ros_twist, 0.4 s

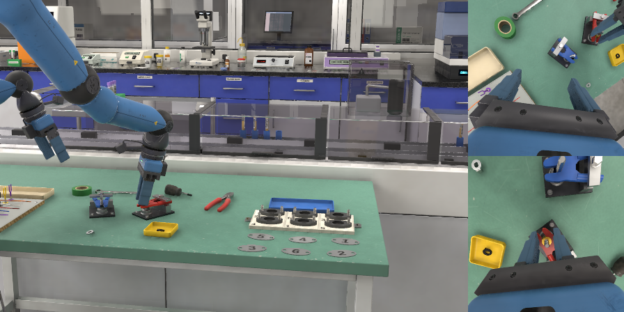R 554 -80 52, -17 16 -97, 48 88 6, 31. L 405 121 169, 37 -14 -92, -12 -99 10, 94. Camera -504 -1473 572, 70 68 -22, 70 -71 1

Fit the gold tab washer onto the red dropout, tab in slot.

right_twist: {linear: {x: 0.004, y: -0.004, z: 0.086}, angular: {x: 0.00, y: 0.00, z: 0.00}}
right_gripper: {position: 0.070}
left_twist: {linear: {x: 0.000, y: 0.000, z: 0.000}, angular: {x: 0.00, y: 0.00, z: 0.00}}
left_gripper: {position: 0.094}
